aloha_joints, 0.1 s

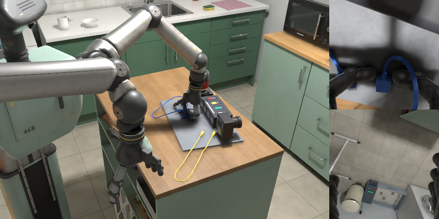R joints 130 4 -110 93 -71 39 89, 484 36 281, 0 0 -100, 0 100 0, 126, tips 0 -75 145, 23 74 147, 0 74 147, -23 74 147. L joints 23 112 -75 90 -47 26 -123, 164 699 10, -10 -12 -99, 93 -36 -5, 20, tips 0 20 129, 23 -100 131, 0 -18 130, -23 -100 131. Torso joints 774. Base. Camera 946 -376 900, -55 63 -54, 76 65 0
[0.394, 1.953, -1.301, 1.566, -0.822, 0.458, -2.146, 0.16, 0.000, 0.020, 0.129, 0.023, -0.100, 0.131, 0.000, -0.018, 0.130, -0.023, -0.100, 0.131, 2.273, 0.065, -1.919, 1.620, -1.237, 0.685, 1.547, 1.00, 0.000, -0.075, 0.145, 0.023, 0.074, 0.147, 0.000, 0.074, 0.147, -0.023, 0.074, 0.147, 0.774, 0.000, 0.000, 0.000]

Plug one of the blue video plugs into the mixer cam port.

[0.394, 1.951, -1.303, 1.564, -0.822, 0.458, -2.146, 0.14, 0.000, 0.019, 0.129, 0.023, -0.102, 0.129, 0.000, -0.016, 0.130, -0.023, -0.103, 0.129, 2.274, 0.064, -1.920, 1.619, -1.238, 0.686, 1.547, 1.00, 0.000, -0.075, 0.145, 0.023, 0.074, 0.147, 0.000, 0.074, 0.147, -0.023, 0.074, 0.147, 0.774, 0.000, 0.000, 0.000]
